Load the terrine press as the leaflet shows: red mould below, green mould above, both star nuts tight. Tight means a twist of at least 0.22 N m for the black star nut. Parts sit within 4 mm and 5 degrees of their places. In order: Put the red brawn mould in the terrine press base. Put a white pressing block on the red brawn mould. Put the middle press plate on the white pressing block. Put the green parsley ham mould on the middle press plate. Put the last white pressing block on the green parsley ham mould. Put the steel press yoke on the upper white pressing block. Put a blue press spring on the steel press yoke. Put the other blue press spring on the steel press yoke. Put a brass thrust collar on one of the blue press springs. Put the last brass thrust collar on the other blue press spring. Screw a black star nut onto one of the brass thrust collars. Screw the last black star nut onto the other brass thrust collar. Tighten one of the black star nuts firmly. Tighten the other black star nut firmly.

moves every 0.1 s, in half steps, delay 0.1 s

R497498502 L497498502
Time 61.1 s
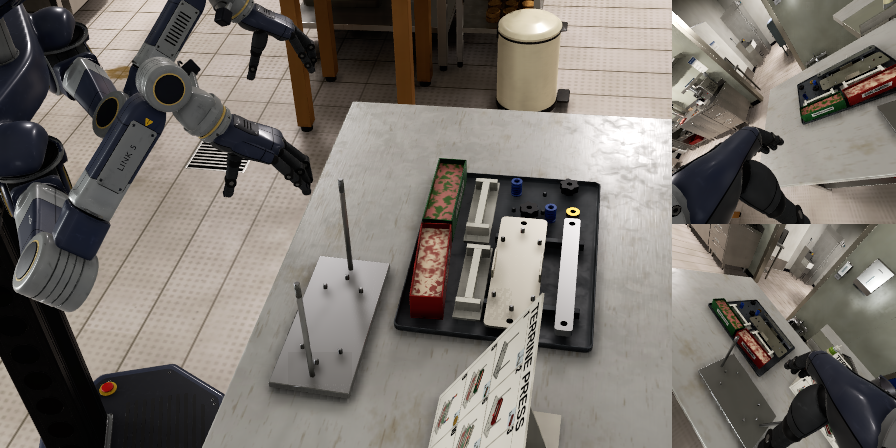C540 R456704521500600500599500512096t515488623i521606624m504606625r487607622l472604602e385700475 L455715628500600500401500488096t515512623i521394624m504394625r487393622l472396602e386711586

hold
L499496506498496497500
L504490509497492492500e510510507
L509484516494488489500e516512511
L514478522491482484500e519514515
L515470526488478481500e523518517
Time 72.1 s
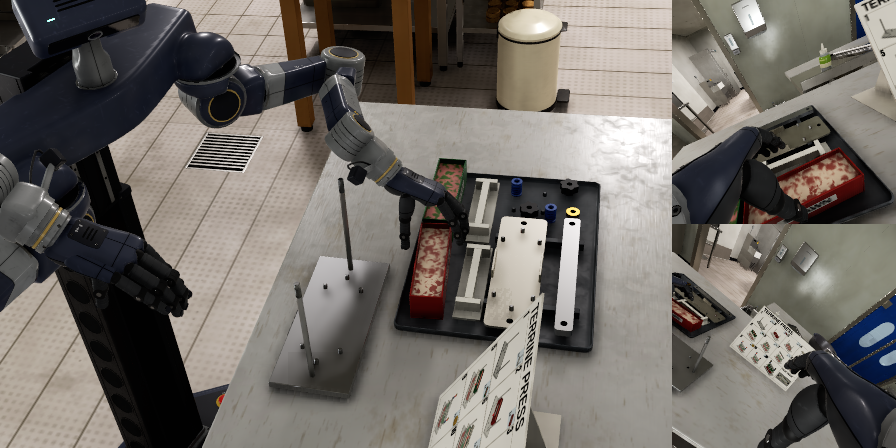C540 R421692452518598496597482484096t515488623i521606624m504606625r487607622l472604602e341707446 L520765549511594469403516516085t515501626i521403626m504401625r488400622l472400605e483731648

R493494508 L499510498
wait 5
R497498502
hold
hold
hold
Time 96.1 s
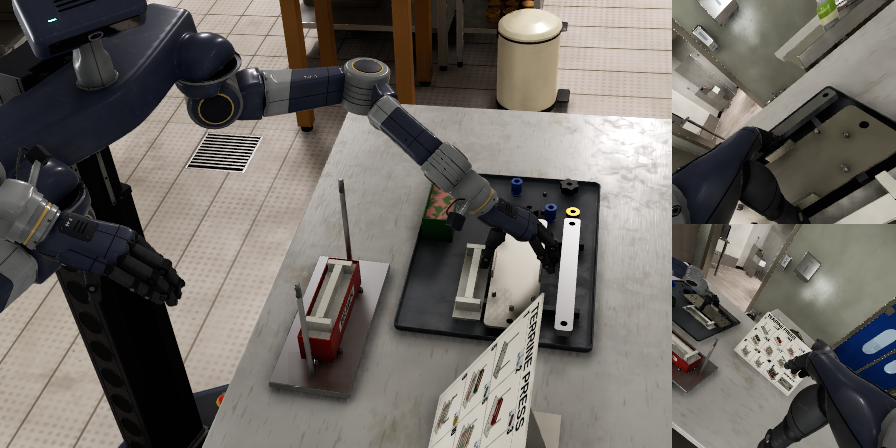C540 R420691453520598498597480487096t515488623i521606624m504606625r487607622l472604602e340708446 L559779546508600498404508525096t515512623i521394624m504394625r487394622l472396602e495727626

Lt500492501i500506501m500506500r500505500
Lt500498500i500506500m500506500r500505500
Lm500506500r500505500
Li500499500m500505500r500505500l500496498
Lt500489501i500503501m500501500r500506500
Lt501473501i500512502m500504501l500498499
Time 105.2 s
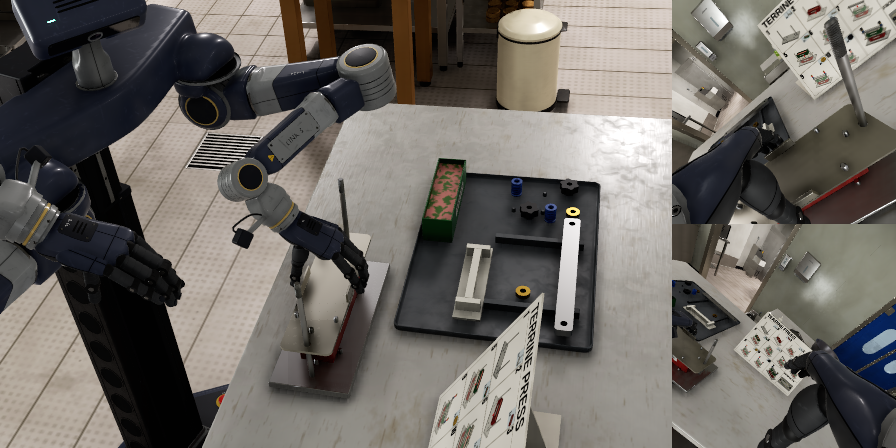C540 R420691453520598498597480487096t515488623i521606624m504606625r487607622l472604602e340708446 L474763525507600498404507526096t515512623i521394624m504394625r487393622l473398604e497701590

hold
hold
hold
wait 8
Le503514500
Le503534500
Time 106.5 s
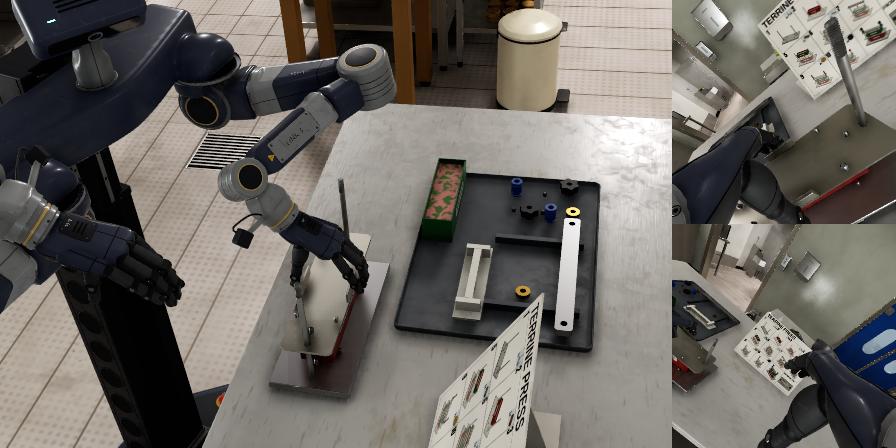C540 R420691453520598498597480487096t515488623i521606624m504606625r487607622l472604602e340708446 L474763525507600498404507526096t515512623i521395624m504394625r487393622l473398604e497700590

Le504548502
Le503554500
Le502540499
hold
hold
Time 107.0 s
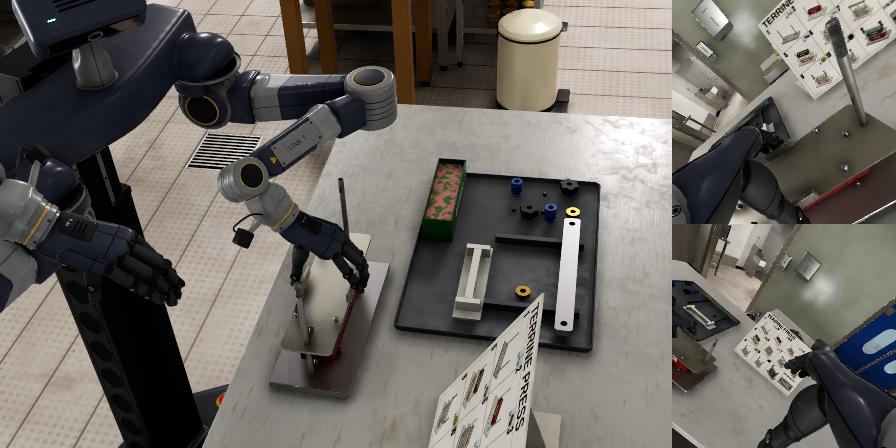C540 R420691453520598498597480487096t515488623i521606624m504606625r487607622l472604602e340708446 L474763525507600498404507526096t515512623i521395624m504394625r487393622l473398604e498712590

hold
hold
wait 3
L500470503t500493501i500506501m500505500r500505500l499502501e498462501
L504442502e496420508
L532438496t500495501m500505500r500504500e492408526
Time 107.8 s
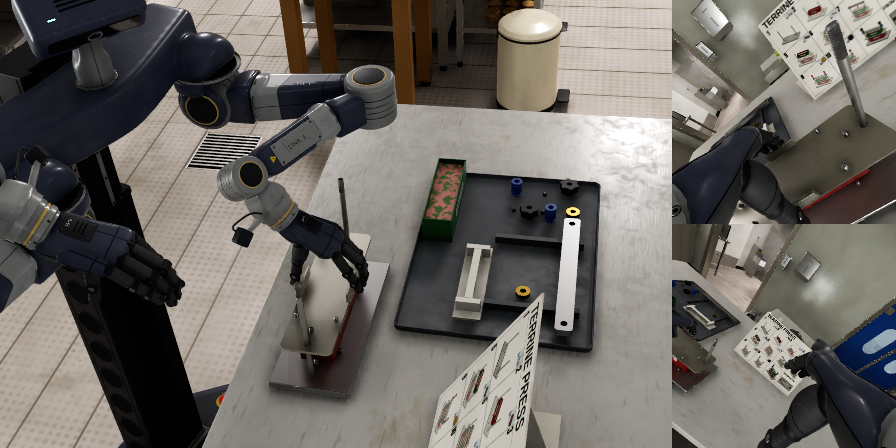C540 R420691453520598498597480487096t515488623i521606624m504606625r487607622l472604602e340708446 L474760525507600498404507526096t515510623i521397625m504395625r487395622l473400604e498709590

L563448487t500496501i500502500m500501500r500502500e496434544
L589468485499500498500t500500501i501500500m500502500e501476547
L601488491t500501500i500499500e505500549
L597500519500502497500i500499500r500501500e504506565
L589504550499502496500e501508587
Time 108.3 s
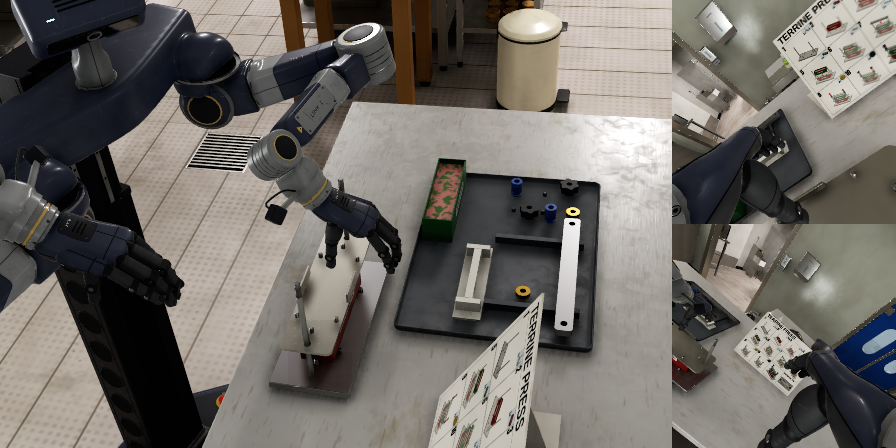C540 R420691453520598498597480487096t515488623i521606624m504606625r487607622l472604602e340708446 L492749522507600498404508526090t515506625i521401625m504400625r487399622l472403606e497695601

L571506576e495512602
L556508593498500497500e484510608
L545510602499500496500e474510611
L539512604e466526614
L535514602499500498500e455530612
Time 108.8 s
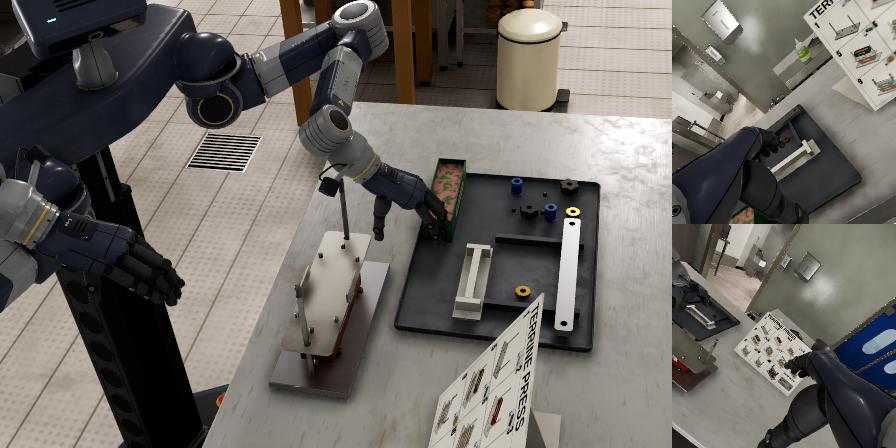C540 R420691453520598498597480487096t515488623i521606624m504606625r487607622l472604602e340708446 L511751542510599497404511527091t515506624i521400625m504400625r487400622l472403606e494697629

L533516603499500498500e443524609
L533518603500500497500e435524600
L533522603e428522590
L532528601499500498500e422524580
L533530598e421524571
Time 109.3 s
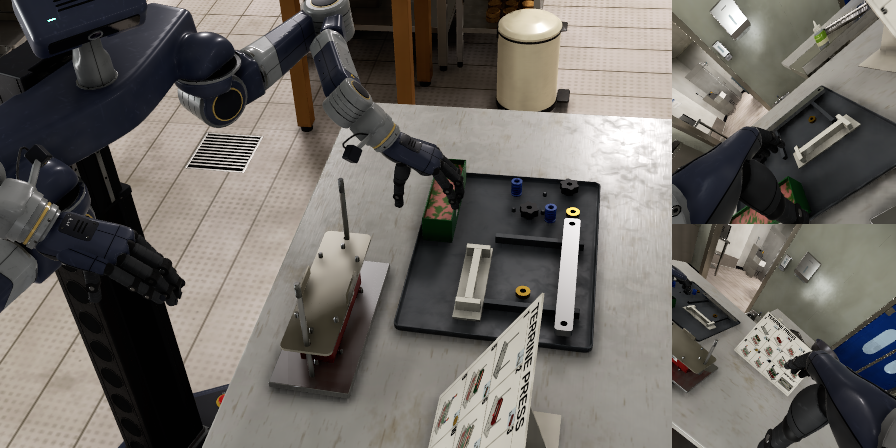C540 R420691453520598498597480487096t515488623i521606624m504606625r487607622l472604602e340708446 L521756570512599497405513528091t515506624i521400625m504400625r487400622l472403606e477704658

L531534597500500497500e422520560
L529538594500500497500e426520549
L525532579e441518535
L519524558499498498500e462514519
L510514533e479508511
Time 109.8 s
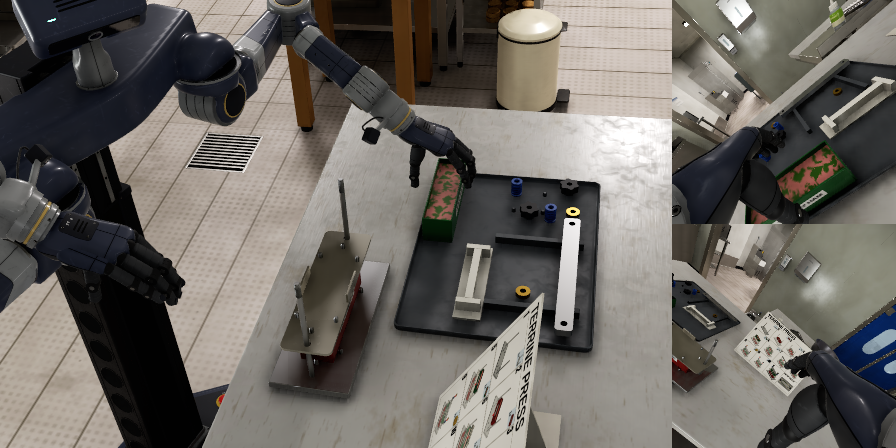C540 R420690453520598498597480487096t515488623i521606624m504606625r487607622l472604602e340708446 L529766596514599496405514528091t515506624i521400625m504400625r487400622l472403606e457710673

L503504513e494502502
Le500498500
hold
hold
hold
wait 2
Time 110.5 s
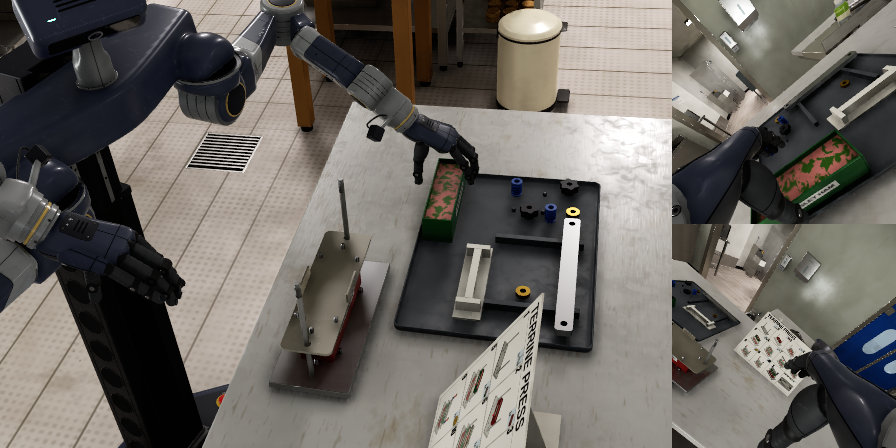C540 R420691453520598498597480487096t515488623i521606624m504606625r487607622l472604602e340708446 L531767600514599496405515527091t515506624i521400625m504400625r487400622l472403606e454711674

L497498500
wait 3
L497516500t500495500i500505500m500505500r500504500l500505502
L497534500499502498500
L499540498t500496500i500505500m500505500r500504500l500506502
L497536500t500496500i500505500m500505500r500504500l500505501
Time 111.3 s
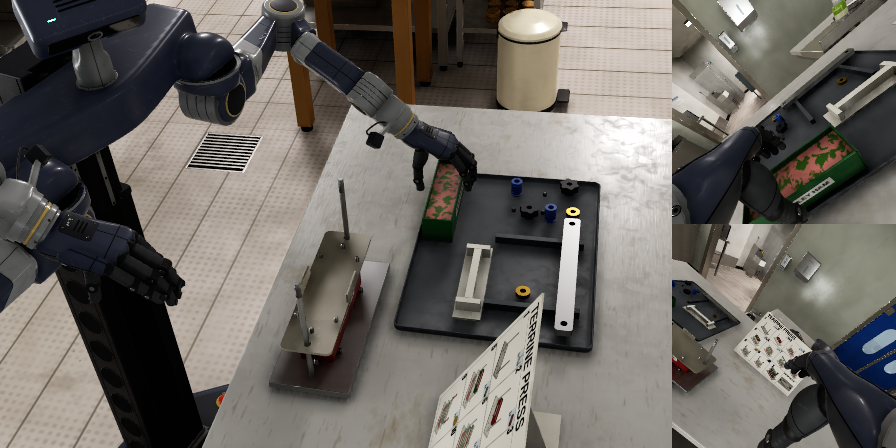C540 R420691453520598498597480487096t515488623i521606624m504606625r487607622l472604602e340708446 L531772600515599495405515528081t515501625i521405625m504405625r487404622l473410609e454714674

L497522500t500496500i500505500m500505500r500505500l499503500
Lt500496500i500505500m500505500r500505500l499500499
Lt500496500i500505500m500505500r500505500l499498498
Lt500496500i500505500m500505500r500505500l499493498
Lt500496500i500505500m500505500r500505500
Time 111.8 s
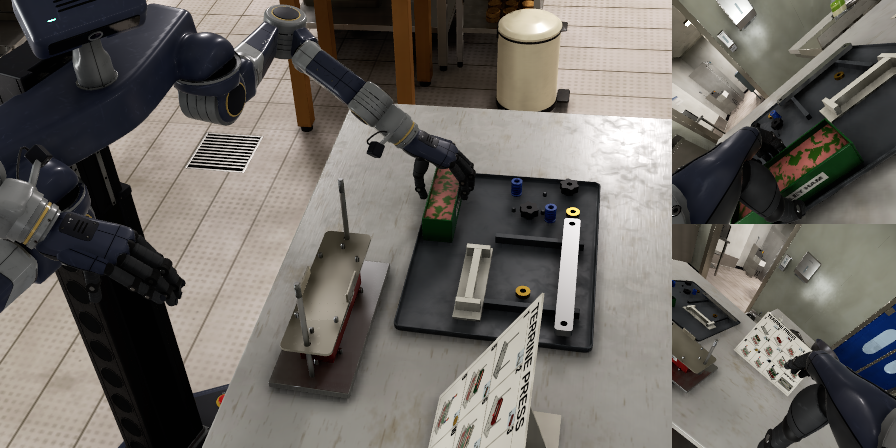C540 R420691453520598498597480487096t515488623i521606624m504606625r487607622l472604602e340708446 L531776599515599495405515528068t515496625i521413625m504413625r487411622l473416610e454719674

Lt500496500i500505500m500505500r500505500l500495499
Lt500496500i500505500m500505500r500505500
Lt500496500i500500499m500505500r500505500
Lt500496500i500499500m500499500r500505500
Lt500496500m500499500r500501500
Lt500488499i500508500m500504499r500502500
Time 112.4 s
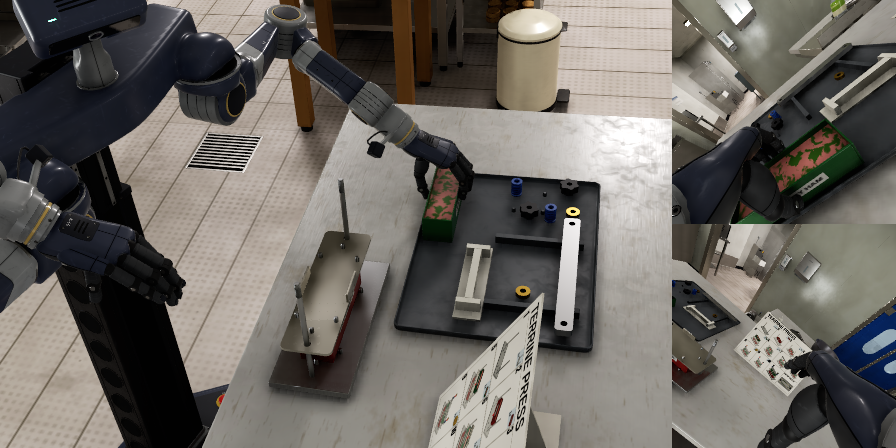C540 R420691453520598498597480487096t515488623i521606624m504606625r487607622l472604602e340708446 L531776599515599495405515528057t515490625i521417625m504418626r487419622l473409609e454719674

Lt501474496i500515499m500509499r500504499l500501500
Lt502464491i499521497m500512498r500506499l500502501
Ll500502501
Lt503463490i499521496m500513497l500503501
Ll500501500
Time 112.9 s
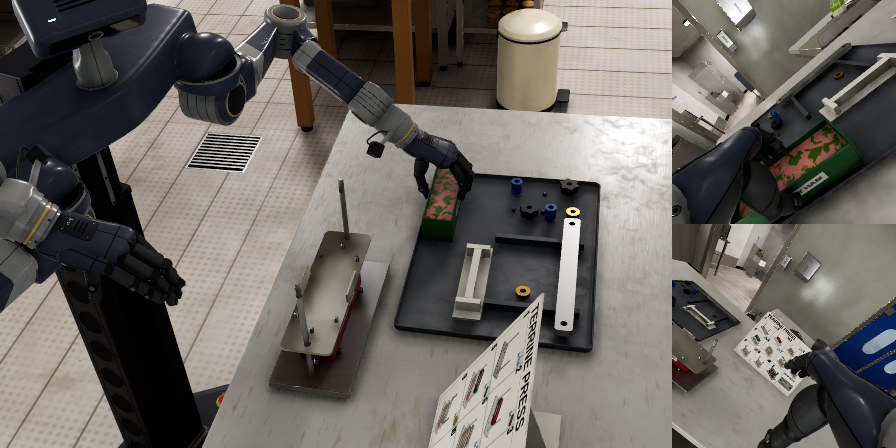C540 R420691453520598498597480487096t515488623i521606624m504606625r487607622l472604602e340708446 L531776599515599495405515528053t515486624i521419625m504419625r487419622l473411609e454719674

L498494501r501506499
L498472501e503474500
L499444498e506454501
L496420478e515448493
L492412453e535450480
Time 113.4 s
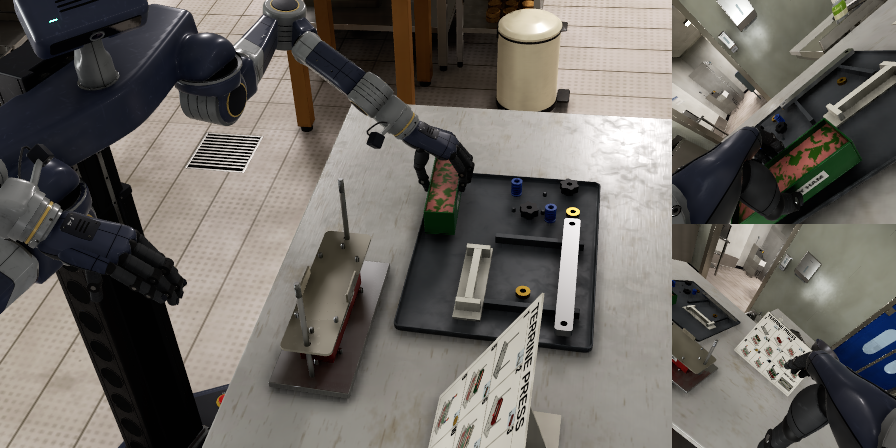C540 R420691453519598498597480487096t515488623i521606624m504606625r487607622l472604602e340708446 L531769599514599496405515528052t517487625i520419625m503420625r487420621l473415610e454713674

L490436424e560464467
L490468404t500463489e583486447
L490484394e590498436
L491488396e587496426
L488488399e581494418
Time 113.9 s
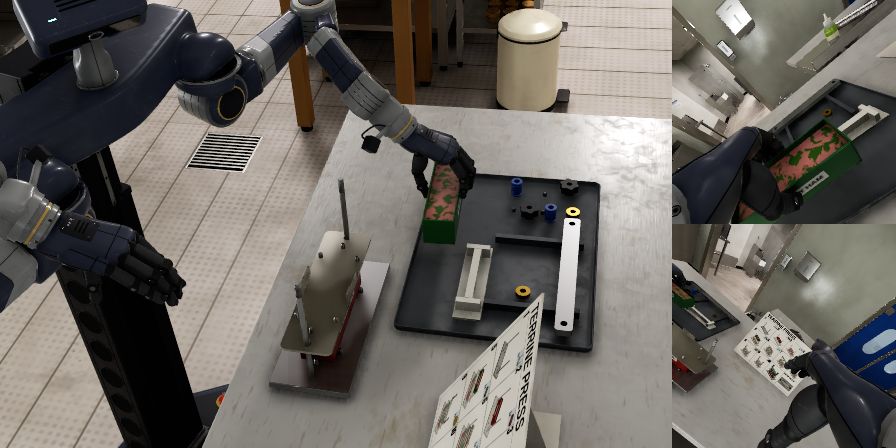C540 R420691453519598498597480487096t515488623i521606624m504606625r487607622l472604602e340708446 L529758575514599495405515528052t517487624i520419625m503420625r487420621l473415610e471707663

L483484399e573494414
L476482400e565492407
L470480402e555488405
L461476406e545486405
L450472412e536484402
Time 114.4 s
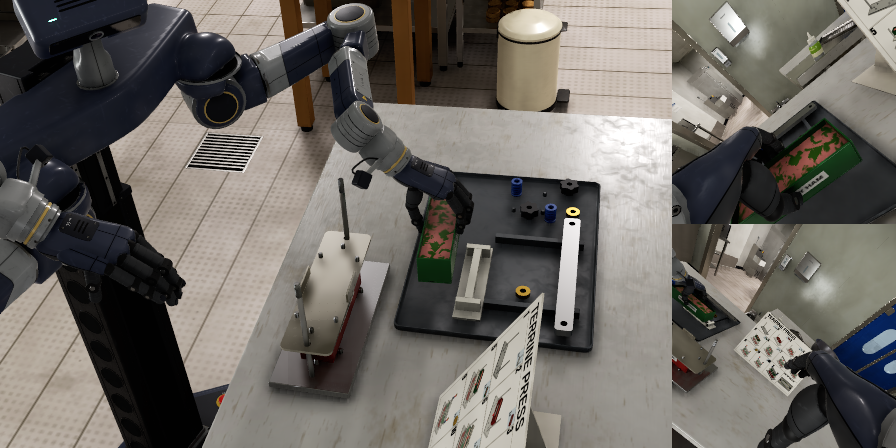C540 R420691453520598498597480487096t515488623i521606624m504606625r487607622l472604602e340708446 L524755547515599496405515528052t516487624i520419625m503420625r487420621l473415610e491705639

L441468419t499463490i500521496r500505500e528484408
L433466425e519480407
L426466433e512478410
L419468444500502500500e504480414
L410478461e500484424
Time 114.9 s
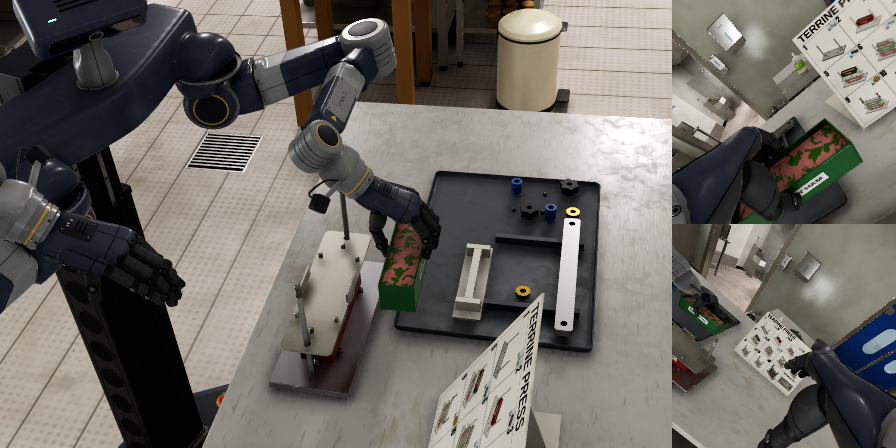C540 R420691453520598498597480487096t515488623i521606624m504606625r487607622l472604602e340708446 L506748526515599495405515528052t515487624i520420625m503420625r487420622l473415610e498700613

L401486480e495488428
L397494503e494492439
L401500518e490478450
L419504522e485466461
L440502521e488480469
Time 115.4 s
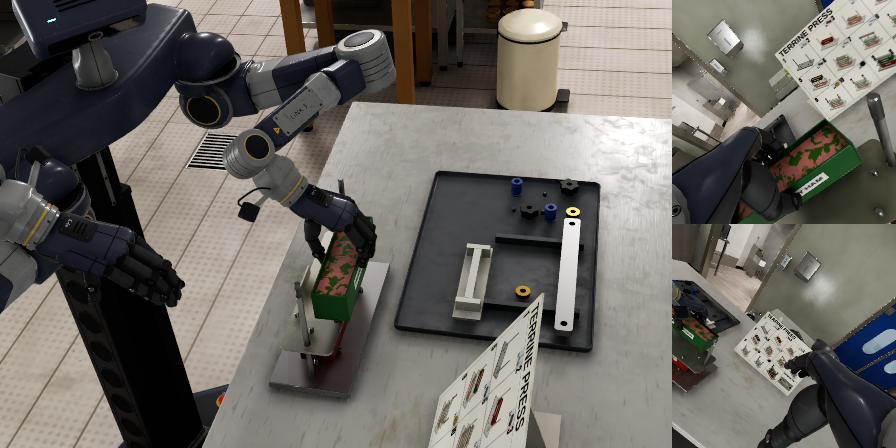C540 R420691453520598498597480487096t515488623i521606624m504606625r487607622l472604602e340708446 L480747523515599495405516528052t515487624i520420625m503420625r487420622l473415610e497695595

L467500513e494492482
L488498507
hold
hold
hold
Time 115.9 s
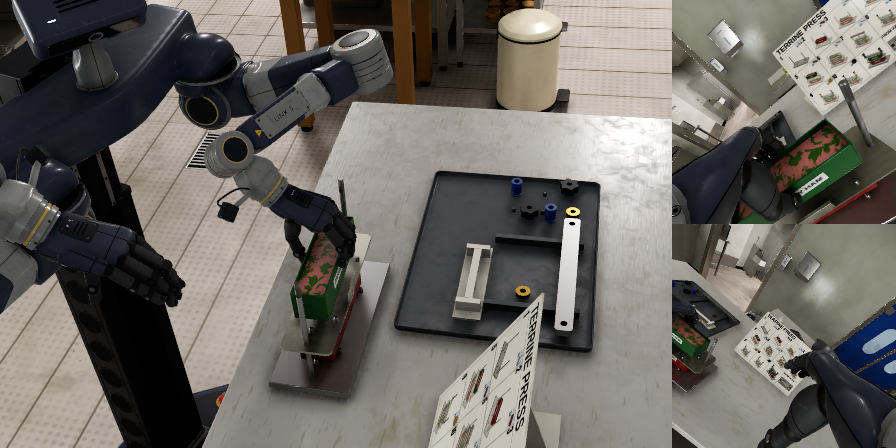C540 R420691453520598498597480487096t515488623i521606624m504606625r487607622l472604602e340708446 L474748525515599495405515528052t515487624i520420625m503420625r487420622l473415610e495692590

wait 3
L498496504
hold
hold
L498494504
hold
L498496504
L500504503
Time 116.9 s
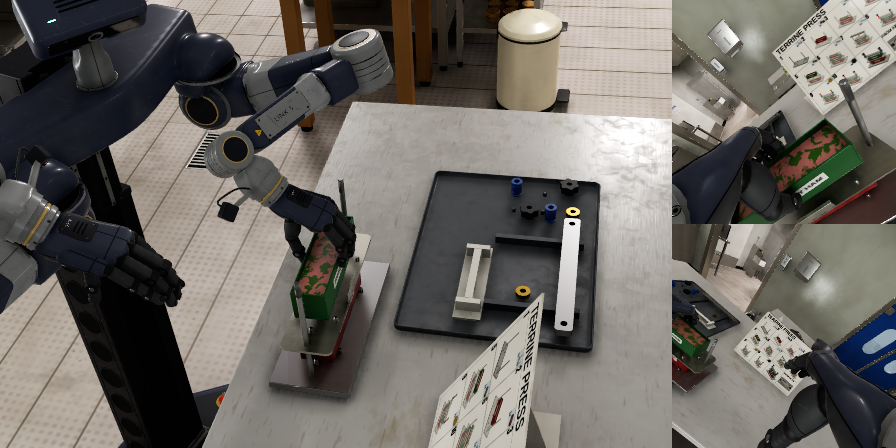C540 R420691453520598498597480487096t515488623i521606624m504606625r487607622l472604602e340708446 L473748525515599496405515528052t515487624i520420625m503420625r487420622l473414610e495693590

L500512503500500503500
L500514503e501504502
L500514503e497490500
L497512502e496484498
L497510502e496488498
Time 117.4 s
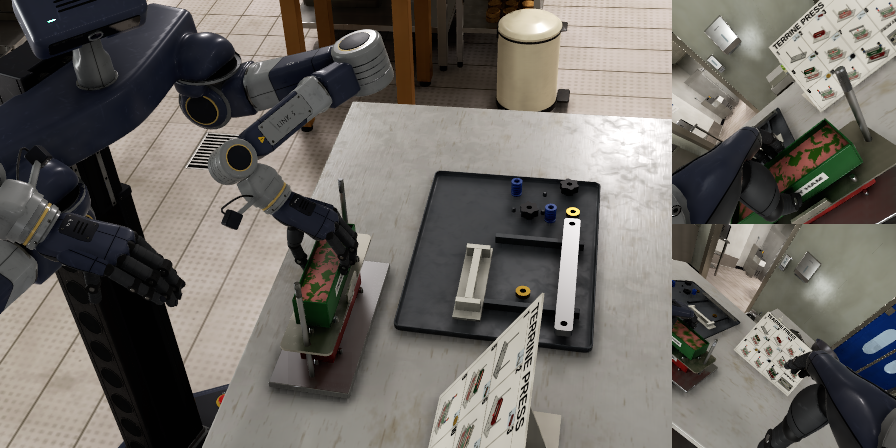C540 R420691453520598498597480487096t515488623i521606624m504606625r487607622l472604602e340708446 L474752525513599496405514528052t515487624i520420625m503420625r487420622l473414610e495693590

Le497492500
hold
hold
L498500504t500471494i500515498m501509498r500504500
Lt500490499i500505500m500503500r500501500l500499500
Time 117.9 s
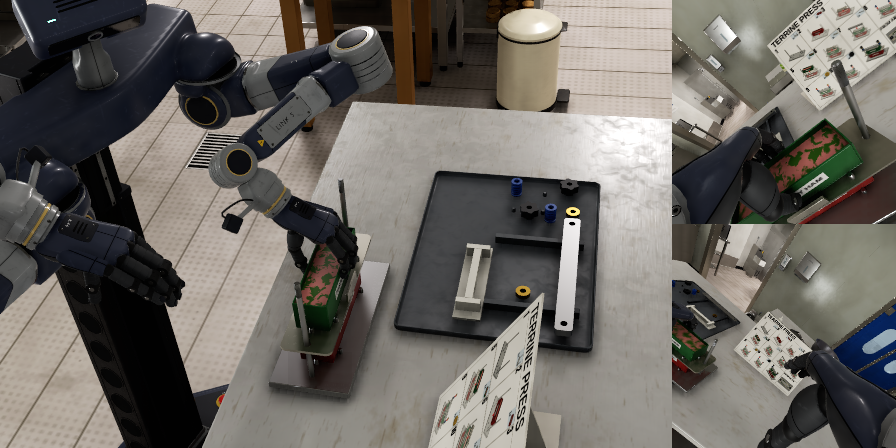C540 R420691453520598498597480487096t515488623i521606624m504606625r487607622l472604602e340708446 L474754525513599495405514528052t515487624i520420625m503420625r487420622l473413610e495691589

L498498504t500501500i500499500m500499500r500499500
Lt500502500i500498500m500498500r500498500l500498499
Lt500503500i500497500m500497500r500497500l500497499
Lt500503500i500496500m500496500r500496500l500496499
Lt500509500i500491500m500491500r500491500l500491497
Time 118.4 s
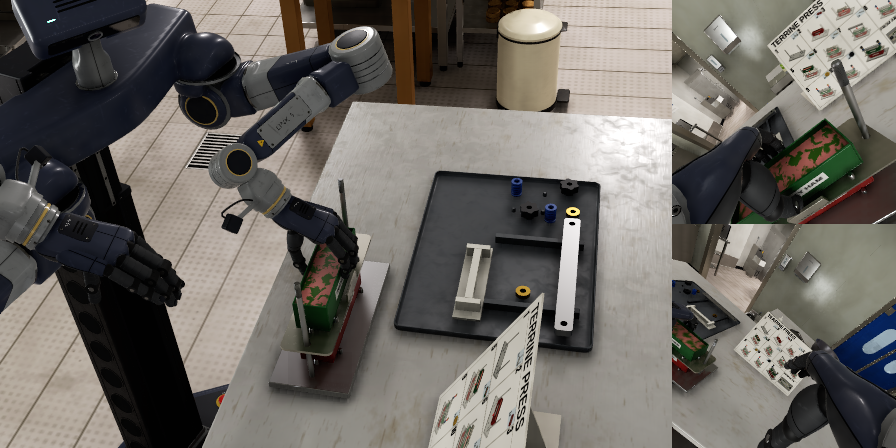C540 R420691453520598498597480487096t515488623i521606624m504606625r487607622l472604602e340708446 L473754525513599495405514528059t515491625i521416625m503416626r487416622l473411609e495692589

Lt500507500i500494500m500495500r500494500
Lt500503500i500498500l499496498
Lr501500500l499500500
Lt500499500l500502501
Lt500499500l500502501
hold
Lm501500500
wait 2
Le506516501
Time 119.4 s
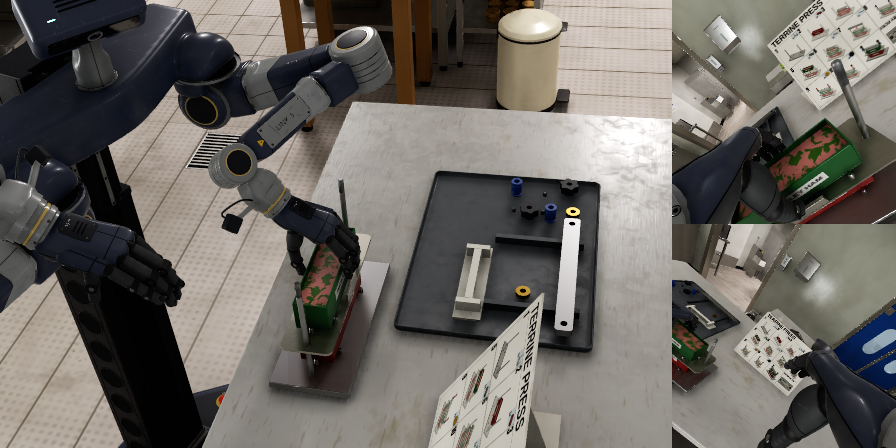C540 R420691453520598498597480487096t515488623i521606624m504606625r487607622l472604602e340708446 L473754525513599496405514528071t515496625i521410626m504410626r488410622l473408608e495692590

Le507526500
hold
hold
hold
L500474503t500498500i500502500m500502500r500502500l500502501
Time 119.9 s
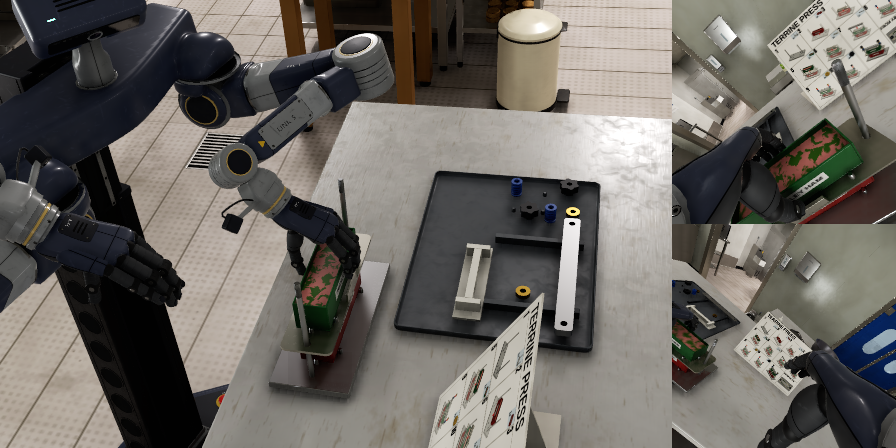C540 R420691453520598498597480487096t515488623i521606624m504606625r487607622l472604602e340708446 L474754525513599496405514528071t515496625i521410626m504410626r488410622l473408608e496695589

L502448503t500490500i500510500m500511500r500510500l500511501
L520436510t500489500i500511500m500512500r500511500l500511501
L543438517t500498500i500501500m500501500r500505500l500504500
L569460525501502502500t501486498i500507499m500503499r500504500l500502499
L586486530t500497500i500504500e505504592
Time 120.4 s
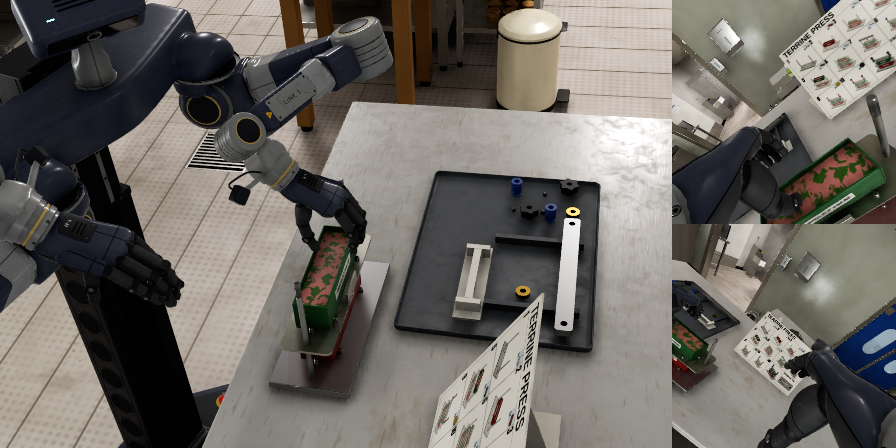C540 R420691453520598498597480487096t515488623i521606624m504606625r487607622l472604602e340708446 L480740527513599496405514529054t515488625i521418626m504419626r488420622l473418610e496690597

L593504532500502500500t500501500i500501500m500501500e501512590
L592516531500504500500t500503500i501500500m500501500e499524581
L587528529e498532570
L585538528500502500500t500499500i500501500e497536558
L581548526e496536551
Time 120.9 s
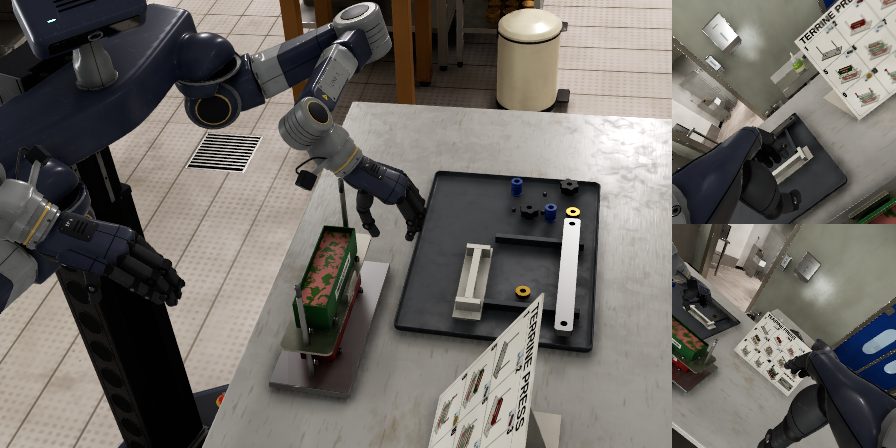C540 R420691453520598498597480487096t515488623i521606624m504606625r487607622l472604602e340708446 L505745535512599496406512531047t515484624i521423625m504422625r488422622l473420609e496695620

L578556526498502501500e494538542
L572560525500502503500e496540534
L571562524e497540525
L571564524500502500500e496538521
L568562523e497538515
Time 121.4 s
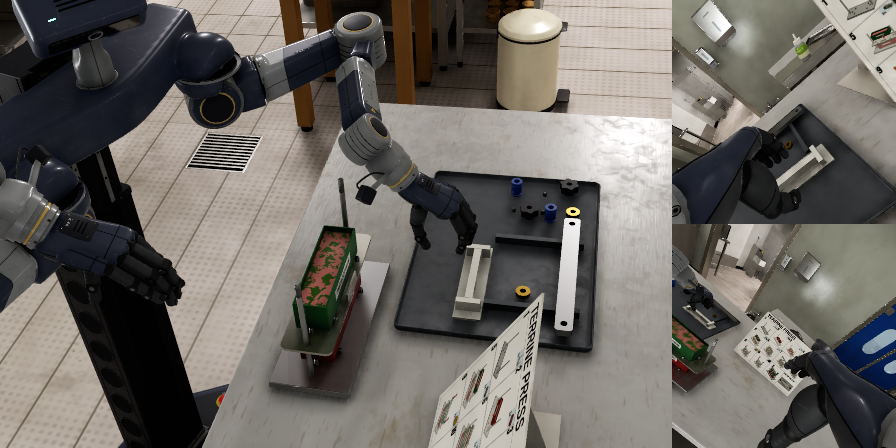C540 R420691453520598498597480487096t515488623i521606624m504606625r487607622l472604602e340708446 L527761542510599497406510533046t515484624i521423625m504422625r488422622l473420609e494705631

L555550519500502500500e499534511
L538536514e499520506
L522520509
hold
hold
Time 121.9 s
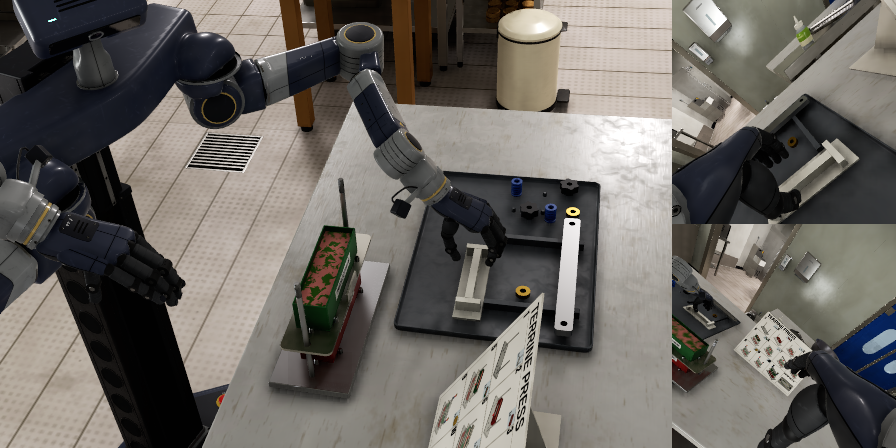C540 R420691453520598498597480487096t515488623i521606624m504606625r487607622l472604602e340708446 L539771545509600497407510535046t515484624i521423625m504422625r488422622l473420609e494712634

L498498501
hold
L498500501
L498502501t500496500i500504500m500504500r500505500l500506500
L498512501t500495500i500505500
L498522501i500505500m500504500r500506500l500506500
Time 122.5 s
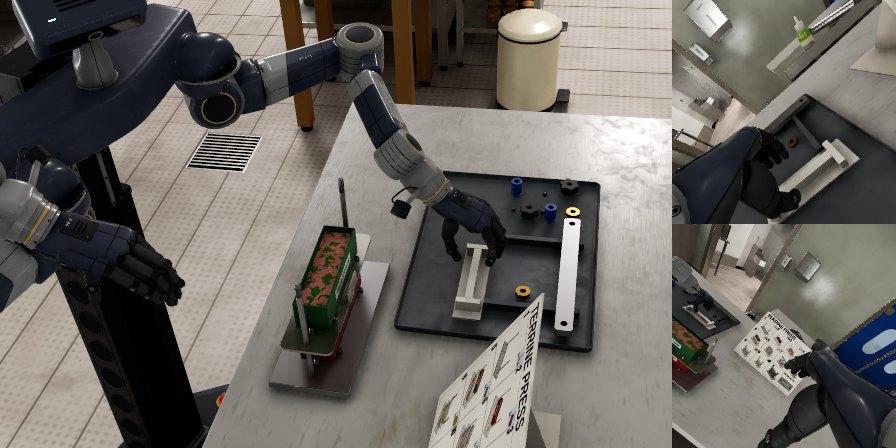C540 R420691453520598498597480487096t515488623i521606624m504606625r487607622l472604602e340708446 L539772545510599497407510534042t515482624i521425625m504424625r488425622l473424609e494713634

L499530498t500496500i500505500m500504500r500506500l500506500
L500532500t500496500i500505500m500504500r500506500l500506500
L498530501i500505500m500504500r500506500l500505500
L498526501t500496500i500505500m500504500r500506500l500505500
L498516501t499496500i500505500m500504500r500506500l500504500
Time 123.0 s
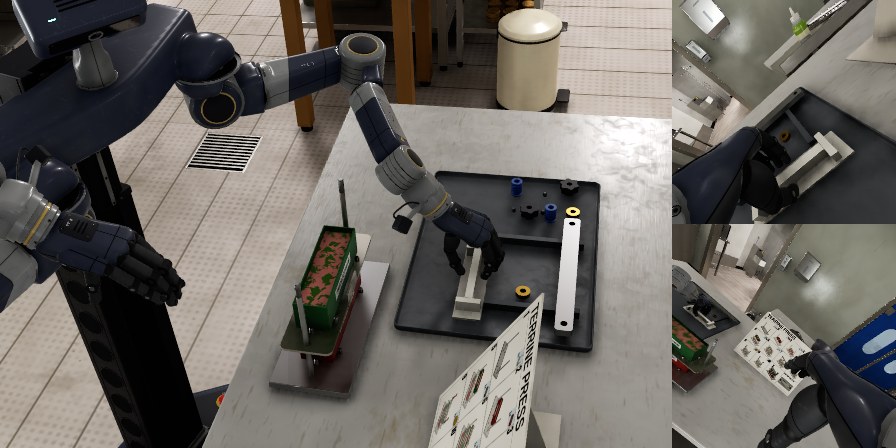C540 R420691453520598498597480487096t515488623i521606624m504606625r487607622l472604602e340708446 L539780545509600497407510534029t516476624i521433625m504431625r488434622l473433609e494718633

L498504501t499496500i500505500m500504500r500506500l500504500
Lt500496500i500505500m499504500r500506499l500504500
Lt500495500i500505500m499504500r500506499l500504500
Lt500495500i500505500m500504500r500505500l500504500
Lt500495500i500506500m500504500r500504500l500504500
